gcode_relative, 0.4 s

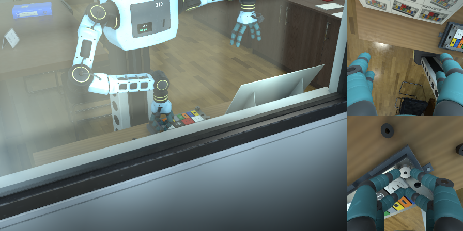R 319 -101 63, -6 6 -100, -69 -72 0, 14, tips 18 -15 131, 19 16 131, -19 5 127, -19 -6 127. L 322 361 337, 0 0 -100, 0 -100 0, 112, tips 19 66 131, 19 -66 131, -19 -66 131, -19 66 131. Base. Camera 1537 -896 966, -71 49 -51, 59 81 -3

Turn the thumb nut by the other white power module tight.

T1 G91 G1 X0.0 Y0.0 Z0.0 A0.0 B0.0 C0.0 S23.9
T1 M100 (thumb) -0.7 -20.3 6.6
T1 M100 (index) 0.0 26.0 9.2
T1 M100 (middle) 0.0 15.0 5.6
T1 M100 (ring) 0.0 -14.9 5.5
